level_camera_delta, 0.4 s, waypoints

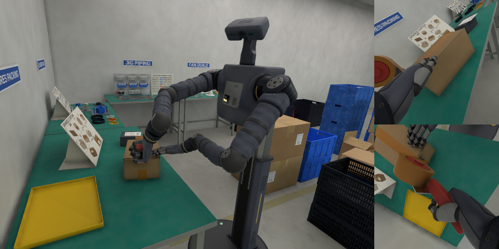R -225 383 771, -93 37 4, 36 88 30, 0, tips 38 63 103, 20 38 75, 5 36 72, -10 38 58, -22 37 55. L -75 545 1030, -29 95 9, 92 30 -24, 30, tips 56 -104 74, 27 -143 97, 5 -154 101, -17 -145 98, -40 -123 85. Base. Camera 625, 1 30 95, 100 -5 0

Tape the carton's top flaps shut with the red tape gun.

R498527504504499499500t497511493i501507477m502505478r500500500l500500500 L501512499499500493485t500500500i498504504m501511510r499506506l500500500 B500500500
